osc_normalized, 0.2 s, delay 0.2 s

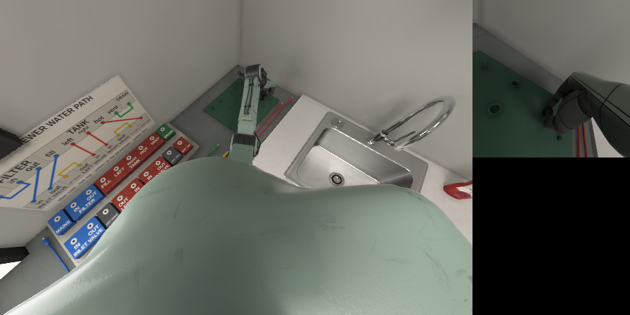R 706 -403 931, 0 0 -100, 42 -91 0, 11, tips 19 36 149, 20 80 150, 8 53 89, -13 49 80. Base. Camera 86 -20 1639, 38 -14 -91, -34 -94 0

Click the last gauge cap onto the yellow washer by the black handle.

[0.000, 0.000, 0.000, 0.000, 0.000, 0.000, 0.89, 0.000, 0.000, 0.000, 0.000, 0.000, 0.000, 0.000, 0.000, 0.000, 0.000, 0.000, 0.000, 0.000, 0.000, 0.000]
